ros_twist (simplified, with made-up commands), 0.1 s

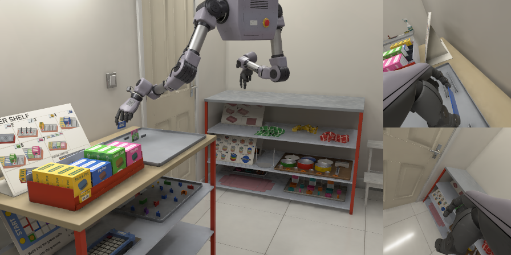R 359 -321 219, 0 0 -100, 87 -50 0, 31, tips 15 15 124, 23 77 125, 5 43 74, -11 40 66, -27 38 59. L 296 606 117, 30 12 -95, 47 -88 3, 38, tips 15 -10 124, 24 -81 126, 5 -44 69, -12 -41 61, -27 -38 55. Base. Camera -1459 1372 558, 80 -55 -25, -57 -82 -1

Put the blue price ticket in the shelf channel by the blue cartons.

right_twist: {linear: {x: 0.000, y: 0.000, z: 0.000}, angular: {x: 0.00, y: 0.00, z: 0.00}}
right_gripper: {position: 0.031}
right_thumb: {thumb_x: 0.000, thumb_y: 0.000, thumb_z: 0.000}
right_index: {index_x: 0.000, index_y: 0.000, index_z: 0.000}
right_middle: {middle_x: 0.000, middle_y: 0.000, middle_z: 0.000}
right_ring: {ring_x: 0.000, ring_y: 0.000, ring_z: 0.000}
right_little: {little_x: 0.000, little_y: 0.000, little_z: 0.000}
left_twist: {linear: {x: -0.105, y: 0.099, z: 0.163}, angular: {x: 0.19, y: -0.38, z: -0.36}}
left_gripper: {position: 0.023}
left_thumb: {thumb_x: 0.000, thumb_y: 0.000, thumb_z: 0.000}
left_index: {index_x: 0.000, index_y: 0.000, index_z: 0.000}
left_middle: {middle_x: 0.000, middle_y: 0.000, middle_z: 0.000}
left_ring: {ring_x: 0.000, ring_y: 0.000, ring_z: 0.000}
left_little: {little_x: 0.000, little_y: 0.000, little_z: 0.000}
cmd_vel: {linear: {x: 0.000, y: 0.000}, angular: {z: 0.00}}
